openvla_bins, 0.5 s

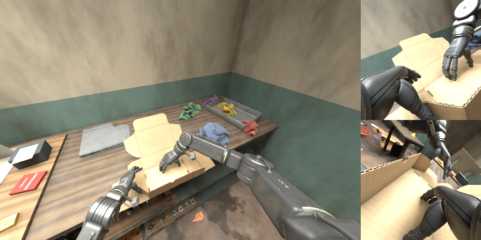R -51 264 657, -3 81 59, -92 21 -33, 81, tips 14 -9 103, 17 84 105, 4 90 105, -11 90 102, -24 88 86. L -188 281 564, 30 47 83, 21 82 -54, 81, tips 12 12 103, 18 -89 104, 3 -90 105, -10 -90 102, -24 -88 86. Base. Head -13 36. Camera 1413, 0 -81 -59

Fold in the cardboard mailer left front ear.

128 128 128 128 128 128 224 128 128 128 128 130 127 128 128 129 128 128 128 128 128 128 181 132 140 123 144 114 255 129 127 128 128 128 128 128 128 128 128 128 128 128 128 128 128 128 128 128 128
